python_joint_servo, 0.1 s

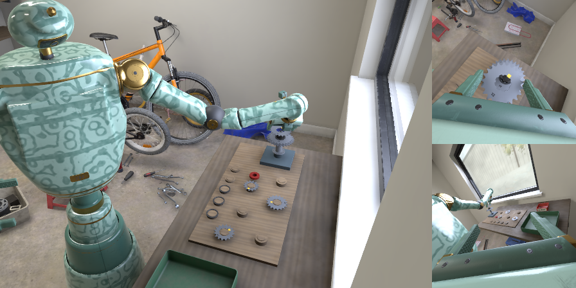R joints 22 48 -13 114 -73 73 -70, 402 -153 351, 7 99 -7, 98 -9 -19, 110. L joints 34 47 47 53 16 -139 -45, 173 779 190, -58 21 -79, 40 92 -4, 87. Torso joints 438. Base. Camera 1153 25 919, -75 35 -56, 43 90 0
right.servo_j([0.390, 0.838, -0.231, 1.987, -1.273, 1.272, -1.217])
right.gripper.move(0.110)
left.servo_j([0.591, 0.818, 0.825, 0.926, 0.287, -2.424, -0.788])
left.gripper.move(0.087)
torso.move(0.438)
base.move(0.000, 0.000, 0.000)

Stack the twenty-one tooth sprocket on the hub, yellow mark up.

right.servo_j([0.391, 0.838, -0.232, 1.985, -1.272, 1.274, -1.219])
left.servo_j([0.676, 0.919, 0.764, 0.673, 0.250, -2.315, -0.700])
left.gripper.move(0.077)
